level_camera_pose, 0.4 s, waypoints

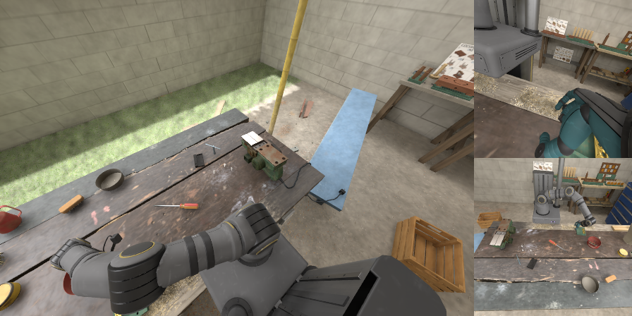R -319 672 42, 37 87 34, 49 13 -86, 30, tips 13 10 91, 13 69 91, 6 36 62. Base. Head -38 52. Camera 1559, 0 78 62, 100 0 0
R420668260537587534549513414030t500500500i500500500m500500500 B500500500 E500500

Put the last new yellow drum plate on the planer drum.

R421667257537590524553501415030t500501500
